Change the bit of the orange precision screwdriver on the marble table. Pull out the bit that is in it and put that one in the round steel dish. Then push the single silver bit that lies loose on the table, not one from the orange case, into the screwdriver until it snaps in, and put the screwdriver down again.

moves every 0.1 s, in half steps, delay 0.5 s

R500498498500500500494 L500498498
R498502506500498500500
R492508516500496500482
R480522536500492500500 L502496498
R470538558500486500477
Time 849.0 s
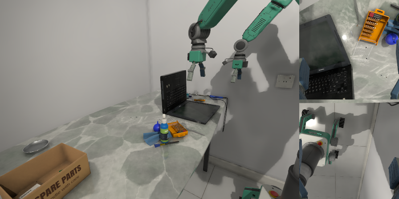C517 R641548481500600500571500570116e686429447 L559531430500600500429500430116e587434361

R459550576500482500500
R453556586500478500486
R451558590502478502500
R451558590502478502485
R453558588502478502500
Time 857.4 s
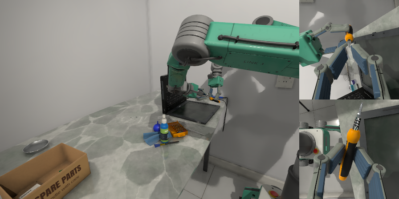C517 R596568456478585452447531579016e674468489 L578560447582542538471588463010e533491354

hold
hold
hold
L502498500502500500490
hold
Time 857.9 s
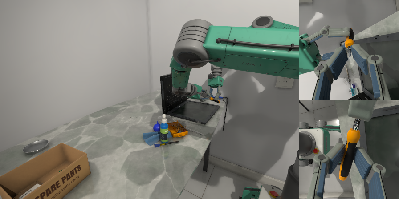C517 R596568456478585452447531579016e674468489 L583563450582542538471588463010e534493358

L502498498500500500500
L500496498
hold
hold
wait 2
L500496498
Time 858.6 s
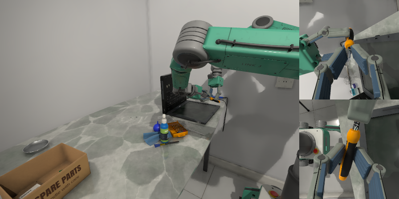C517 R596568456478585452447531579016e674468489 L583563450582542538472589464008e534493358

L498494496
L492490494
L484488490
L476484486
L468480482500500502500
L456472470498498510500
L446466456494496518500
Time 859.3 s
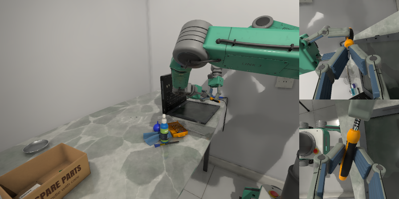C517 R596568456478585452447531579016e674469489 L583563450582542538472589463004e534493358

L437458437490494530500
L433454423486492540500
L429454417484490546500
L429458413484490546500
R506496500502502500500 L425468409484492544500
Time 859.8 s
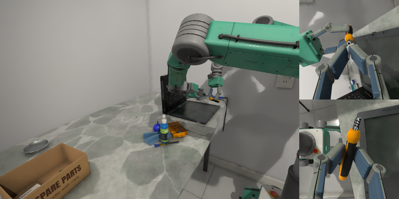C517 R596568456478585452447531579016e674469489 L576559445581544538470588463004e533489352

R510494500502504498500 L419478407484492540500
R520490500504508496500 L413490401486492536500
R528488502506514494500 L409498395488492534500
R540484502508520490500 L409502391488494534500
R548478502510524486500 L411502391488494534500
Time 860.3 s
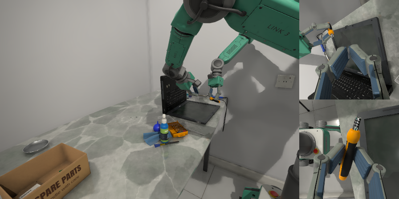C517 R596568456478585452447531579016e674469489 L558549427559571538447569451004e538464335

R554476504512526486500 L411500393488494532500e524476460
R556476504514528484500 L409502393486492532500e522480464
R556478504512528484500 L409502393486492532500
R556478502512528484500 L409500395488492534500
R558476504512528486500 L411500395488494534500
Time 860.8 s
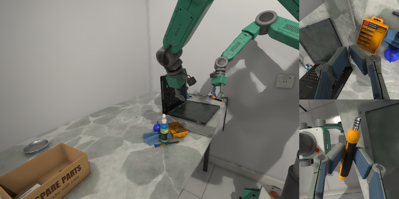C517 R601566456478588458457530585016e677461486 L535547401531589533434545440004e547449319

R558476504514528486500 L411500395488494532500
R556476504512528484500 L409500393488492532500
R556478504512528484500 L405498391488492534500
R556476504512528484500 L407498391488492534500
R556476504512528486500 L411498393488494534500
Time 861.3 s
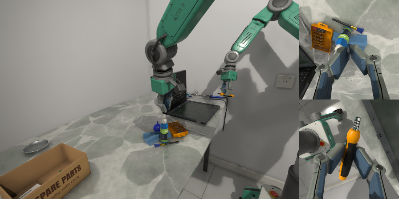C517 R615561457481594473483524596016e681445473 L512548374504597525429520433004e554444308

R556476502512528486500 L411498395488494532500
R554478502512526486500 L411498397488492532500
R546482502510522486500 L415498401488492530500
R536486502508518488500 L425498411490494528500
R524490502504512492500 L445496434492496522500
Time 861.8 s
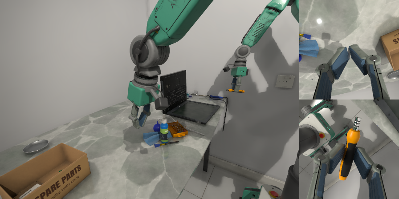C517 R629556459488599488510513599016e684433455 L489549347477596515431495428004e557442304

R518492502502506496500 L466494458494496516500
L486492480
R506496502500502500500
L502496500
hold
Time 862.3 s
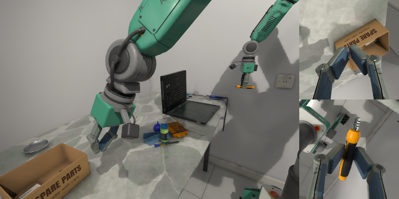C517 R640551459498600499532501595016e685427439 L467550322453588505440472425004e554444304

hold
B506504497
B515510492
B527517485
B536524480
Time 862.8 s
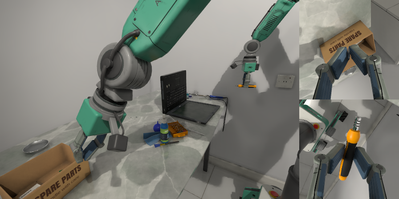C517 R642550459500600500535500594016e686426437 L462549316447585502443466425004e553445306

B546530475
B552533472
B556535470
B557535469
B557534469
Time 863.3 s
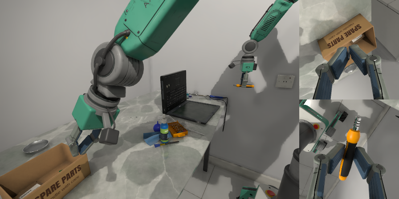C517 R639550462500600500537500593016e681426438 L456549322447585503441466427004e545445310

B553532471
B547529474
B538524479
B529518484
B518511490
